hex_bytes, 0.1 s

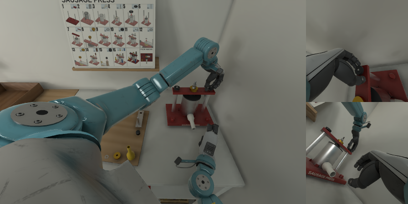R 239 469 312, 34 54 77, 37 -83 42, 40, tips 15 19 124, 21 74 125, 4 74 125. L 287 356 502, -1 100 0, -86 -1 -51, 38, tips 15 -21 124, 24 -73 125, 6 -73 125. Base. Head 47 42. Camera 553, 0 67 74, 100 0 0

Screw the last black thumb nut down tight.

80080080080080080094A8008008008008008008008008007F77FF8077FC80557F9AA800800800800800800800800800800800800800800
